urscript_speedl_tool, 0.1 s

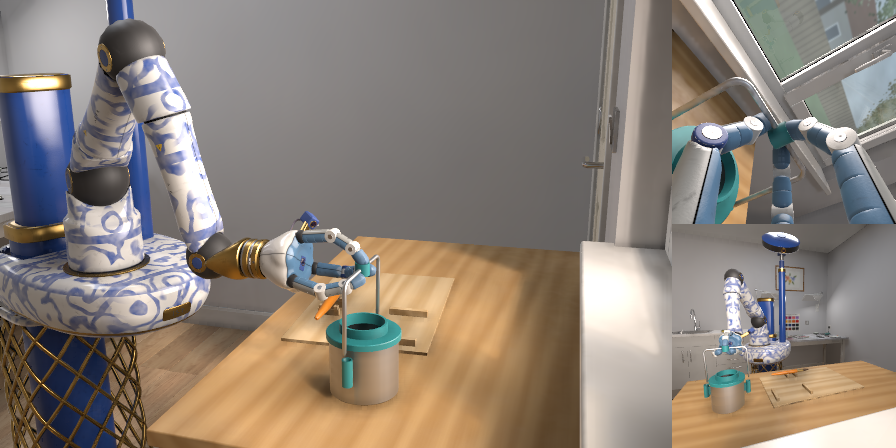R 27 308 926, 91 -5 -42, -38 -51 -77, 17, tips 0 -21 147, 7 4 144, -19 8 146. Base. Camera 496, -1 26 97, 100 2 0

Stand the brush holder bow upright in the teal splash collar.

speedl(in_tool([-0.009, -0.008, 0.003, -0.11, 0.01, 0.00]), a=5)
rq_move(251)
set_thumb([0.000, 0.018, -0.008])
set_index([0.000, 0.000, 0.000])
set_middle([0.024, 0.018, 0.003])
set_base([0.000, 0.000, 0.00])
